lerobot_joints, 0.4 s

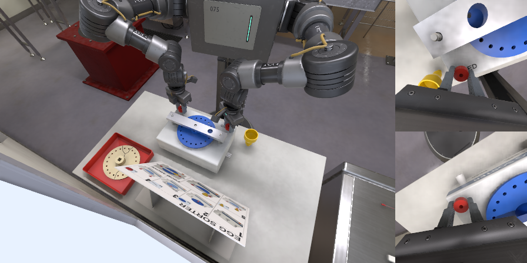R joints 107 15 -122 131 -58 -5 -139, 377 -141 106, 0 0 -100, 35 94 0, 31. L joints 102 12 -114 122 -65 -1 154, 403 99 105, 0 0 -100, -69 -72 0, 30. Torso joints 757. Base. Camera 867 177 787, -49 -24 -84, -36 93 -6
{"right_j1.pos": 107.2, "right_j2.pos": 14.8, "right_j3.pos": -122.2, "right_j4.pos": 131.1, "right_j5.pos": -58.3, "right_j6.pos": -4.5, "right_j7.pos": -139.2, "right_grip.pos": 28, "left_j1.pos": 102.2, "left_j2.pos": 11.7, "left_j3.pos": -114.4, "left_j4.pos": 122.0, "left_j5.pos": -65.1, "left_j6.pos": -0.8, "left_j7.pos": 153.8, "left_grip.pos": 28, "t1.pos": 756.7, "forward.pos": 0.0, "left.pos": 0.0, "turn_left.pos": 0.0}

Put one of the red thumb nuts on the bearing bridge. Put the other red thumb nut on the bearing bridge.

{"right_j1.pos": 108.2, "right_j2.pos": 15.0, "right_j3.pos": -121.7, "right_j4.pos": 131.7, "right_j5.pos": -58.5, "right_j6.pos": -3.5, "right_j7.pos": -138.7, "right_grip.pos": 19, "left_j1.pos": 103.2, "left_j2.pos": 11.9, "left_j3.pos": -113.7, "left_j4.pos": 122.6, "left_j5.pos": -65.4, "left_j6.pos": 0.3, "left_j7.pos": 154.3, "left_grip.pos": 18, "t1.pos": 756.9, "forward.pos": 0.0, "left.pos": 0.0, "turn_left.pos": 0.0}
